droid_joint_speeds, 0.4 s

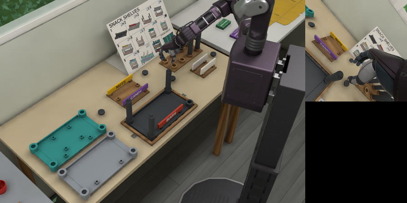R joints 90 69 -115 123 37 -62 85, 451 -268 209, -3 -1 -100, 98 -21 -3, 40, tips 12 13 104, 19 66 106, 5 66 106, -8 33 55, -18 33 50. Torso joints 793. Base. Camera -23 1121 1405, 26 -65 -71, -93 -38 1

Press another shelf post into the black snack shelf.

[-0.54, 0.03, 0.70, -0.90, 0.58, 0.37, -1.03, 0.50, 0.000, 0.000, 0.000, 0.000, 0.000, 0.000, 0.000, 0.000, 0.000, 0.000, 0.000, 0.000, 0.000, 0.000, 0.000, -0.008, 0.000, 0.000, 0.000]
